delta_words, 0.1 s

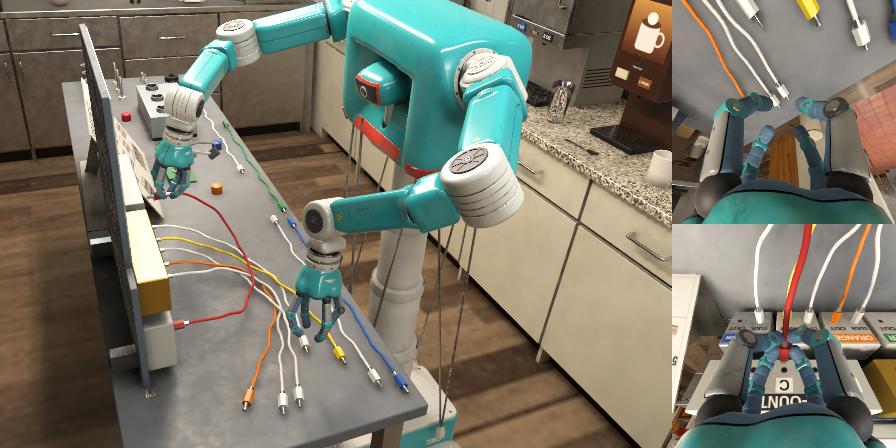R -341 699 1239, -22 97 -10, -34 -17 -92, 13, tips 0 -10 122, 13 0 122, 0 17 123, -15 0 124. L 6 750 853, -8 97 -23, 90 17 40, 37, tips 0 25 123, 25 0 123, 0 -25 123, -25 0 123. Base. Camera 881, 3 52 85, 100 -6 0

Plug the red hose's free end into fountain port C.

R left 3 down 2 close 13t500516489i474500482m500471481r529500480 L right 0 open 1t500500501i500500500m500500501r499500500 B500500500
